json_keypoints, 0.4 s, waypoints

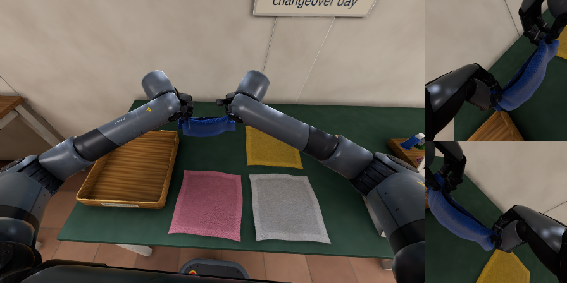R 633 -32 183, 1 0 -100, 97 23 1, 5, tips 19 40 121, 25 62 125, 6 62 125, -13 56 121. L 622 146 176, 0 0 -100, -98 19 0, 4, tips 18 -41 121, 25 -62 125, 6 -62 125, -13 -55 121. Base. Head 4 50. Camera 127 6 628, 64 5 -77, 7 -100 0
{"right": {"points": [631.8, -32.7, 302.7, 620.9, -34.9, 182.6, 645.1, -29.3, 182.8], "thumb": [18.5, 40.3, 121.4], "index": [24.8, 61.6, 124.6], "middle": [5.6, 61.9, 125.0], "ring": [-13.4, 55.9, 121.3]}, "left": {"points": [622.3, 146.0, 296.2, 610.6, 148.2, 176.1, 634.1, 143.6, 176.2], "thumb": [17.6, -41.5, 121.3], "index": [24.8, -61.9, 124.8], "middle": [5.6, -62.0, 124.8], "ring": [-13.3, -55.3, 121.5]}, "base": [0.0, 0.0, 0.000], "head": [0.072, 0.873]}

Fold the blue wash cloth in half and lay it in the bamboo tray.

{"right": {"points": [629.8, -28.8, 303.0, 621.8, -30.5, 182.9, 641.2, -25.9, 183.1], "thumb": [21.4, 65.4, 109.1], "index": [22.9, 42.9, 117.4], "middle": [5.6, 51.3, 120.7], "ring": [-13.5, 55.2, 121.1]}, "left": {"points": [620.2, 150.4, 296.9, 611.0, 152.2, 176.9, 630.6, 148.4, 177.0], "thumb": [20.6, -66.2, 109.1], "index": [22.9, -42.7, 117.4], "middle": [5.6, -50.9, 119.8], "ring": [-13.4, -55.0, 121.4]}, "base": [-0.1, 0.0, 0.000], "head": [0.073, 0.873]}
